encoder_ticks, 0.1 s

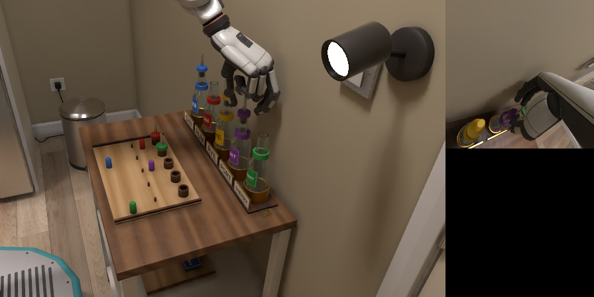R joints 9 32 74 -41 52 35, 795 -173 234, 1 1 -100, 73 -69 0, 47, tips 21 32 176, 34 101 178, 9 101 178, -14 57 94, -30 55 84. Torso joints 464. Base. Camera 364 -945 690, 36 75 -56, 91 -40 5
2153,2414,2890,1580,2642,2450,47,21,32,176,34,101,178,9,101,178,-14,57,94,-30,55,84,464,0,0,2048

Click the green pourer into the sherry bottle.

2151,2399,2834,1584,2720,2386,47,21,32,176,34,101,178,9,101,178,-14,57,94,-30,55,84,464,0,0,2048
